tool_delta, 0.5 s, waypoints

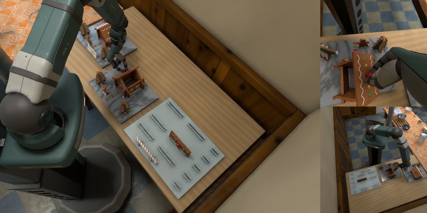R -111 881 651, 52 80 -30, -84 54 -2, 5, tips 15 33 124, 16 60 125, 7 45 63. Base. Camera 998, 7 89 45, 100 -8 0

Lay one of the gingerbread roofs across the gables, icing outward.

R499503502500500500504t500496500i500503500m500500500 B500500500
